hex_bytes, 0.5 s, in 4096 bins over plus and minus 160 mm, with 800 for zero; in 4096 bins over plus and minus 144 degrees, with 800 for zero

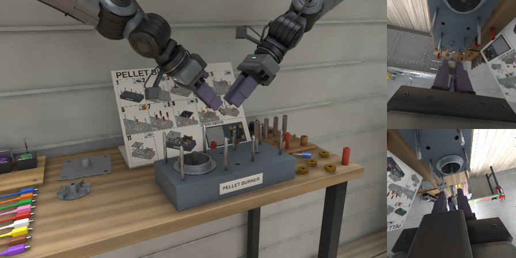R 92 159 711, -64 72 -27, 35 -5 -94, 25. L 41 159 688, 62 74 27, -40 0 92, 17. Base. Camera 373, -1 31 95, 100 3 0

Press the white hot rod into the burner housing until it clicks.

A6C79F5B283A87DA2ABC78056F99D17F693B7E5E65800800800
